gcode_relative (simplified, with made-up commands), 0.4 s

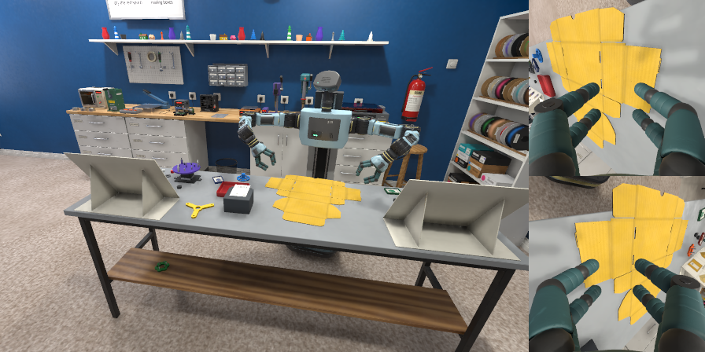R 501 -247 107, -1 63 -78, -1 78 63, 41, tips 19 -28 132, 19 29 131, -19 28 131, -19 -28 131. L 495 244 108, 1 -63 -78, -1 78 -63, 40, tips 19 28 131, 19 -28 131, -19 -28 131, -19 28 131. Base. Camera 1760 104 637, -87 -26 -42, -30 96 2

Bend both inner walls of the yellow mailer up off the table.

T1 G91 G1 X3.5 Y2.3 Z-61.3 A-3.2 B0.0 C-0.3 S40.7
T2 G91 G1 X4.6 Y1.0 Z-61.1 A3.2 B-0.2 C-0.2 S39.4
